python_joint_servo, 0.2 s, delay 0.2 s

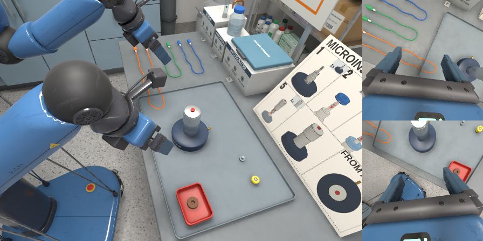R joints -18 4 120 15 -102 152, 468 -29 178, 26 35 -90, 80 -61 0, 92. L joints 4 -6 127 -14 -93 -157, 468 298 166, 44 27 -86, 52 -85 0, 94. Torso joints 785. Camera 521 -291 564, 4 62 -79, 100 -1 4
right.servo_j([-0.320, 0.075, 2.097, 0.254, -1.785, 2.645])
right.gripper.move(0.092)
left.servo_j([0.077, -0.101, 2.219, -0.236, -1.627, -2.740])
left.gripper.move(0.094)
torso.move(0.785)

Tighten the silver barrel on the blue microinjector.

right.servo_j([-0.250, -0.080, 2.236, 0.291, -1.671, 2.667])
left.servo_j([0.078, -0.099, 2.216, -0.236, -1.626, -2.740])
